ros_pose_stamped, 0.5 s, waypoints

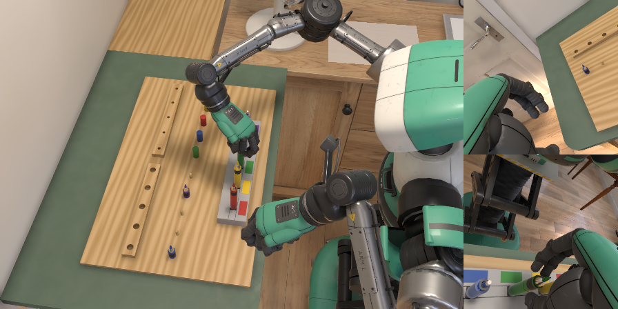R 486 -77 117, 1 1 -100, -88 47 0, 25, tips 14 27 125, 23 67 126, 6 66 125, -10 41 62, -22 40 57. L 381 248 280, 0 -1 -100, -99 -15 1, 42, tips 15 -18 124, 23 -75 125, 6 -75 125, -10 -40 66, -21 -39 59. Base. Camera 387 698 1121, 9 -59 -80, -99 -15 0
right_pose: {position: {x: 0.4863, y: -0.0771, z: 0.1175}, orientation: {x: -0.516, y: 0.857, z: 0.002, w: 0.007}}
right_gripper: {position: 0.0250}
right_thumb: {thumb_x: 0.0145, thumb_y: 0.0266, thumb_z: 0.1247}
right_index: {index_x: 0.0234, index_y: 0.0668, index_z: 0.1255}
right_middle: {middle_x: 0.0065, middle_y: 0.0663, middle_z: 0.1250}
right_ring: {ring_x: -0.0101, ring_y: 0.0409, ring_z: 0.0623}
right_little: {little_x: -0.0219, little_y: 0.0399, little_z: 0.0570}
left_pose: {position: {x: 0.3809, y: 0.2482, z: 0.2798}, orientation: {x: 0.757, y: -0.653, z: 0.001, w: 0.005}}
left_gripper: {position: 0.0418}
left_thumb: {thumb_x: 0.0151, thumb_y: -0.0181, thumb_z: 0.1243}
left_index: {index_x: 0.0234, index_y: -0.0748, index_z: 0.1255}
left_middle: {middle_x: 0.0063, middle_y: -0.0750, middle_z: 0.1252}
left_ring: {ring_x: -0.0103, ring_y: -0.0402, ring_z: 0.0663}
left_little: {little_x: -0.0213, little_y: -0.0395, little_z: 0.0591}
base: {forward: 0.0000, left: 0.0000, turn_left: 0.000}

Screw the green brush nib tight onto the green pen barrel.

right_pose: {position: {x: 0.4859, y: -0.0755, z: 0.1175}, orientation: {x: -0.876, y: 0.483, z: -0.002, w: 0.003}}
right_gripper: {position: 0.0253}
right_thumb: {thumb_x: 0.0146, thumb_y: 0.0264, thumb_z: 0.1247}
right_index: {index_x: 0.0235, index_y: 0.0666, index_z: 0.1248}
right_middle: {middle_x: 0.0065, middle_y: 0.0661, middle_z: 0.1249}
right_ring: {ring_x: -0.0101, ring_y: 0.0409, ring_z: 0.0653}
right_little: {little_x: -0.0217, little_y: 0.0397, little_z: 0.0581}
left_pose: {position: {x: 0.3807, y: 0.2485, z: 0.2795}, orientation: {x: 0.757, y: -0.653, z: 0.002, w: 0.005}}
left_thumb: {thumb_x: 0.0152, thumb_y: -0.0173, thumb_z: 0.1239}
left_index: {index_x: 0.0234, index_y: -0.0749, index_z: 0.1254}
left_middle: {middle_x: 0.0062, middle_y: -0.0750, middle_z: 0.1251}
left_ring: {ring_x: -0.0103, ring_y: -0.0403, ring_z: 0.0664}
left_little: {little_x: -0.0210, little_y: -0.0395, little_z: 0.0591}
base: {forward: 0.0000, left: -0.0001, turn_left: 0.000}
